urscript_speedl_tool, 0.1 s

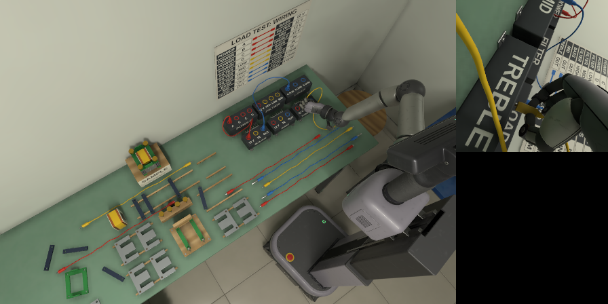R 371 1268 814, -18 42 89, -98 -18 -12, 0, tips 11 30 89, 16 47 91, 5 38 53, -8 37 47. Base. Camera 1329, 1 92 40, 100 -1 0

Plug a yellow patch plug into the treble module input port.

speedl(in_tool([0.016, -0.001, 0.016, 0.00, 0.00, 0.00]), a=5)
rq_move(255)
set_thumb([0.000, 0.000, 0.000])
set_index([0.000, 0.000, 0.000])
set_middle([0.000, 0.000, 0.000])
set_ring([0.000, 0.000, 0.000])
set_base([0.000, 0.000, 0.00])
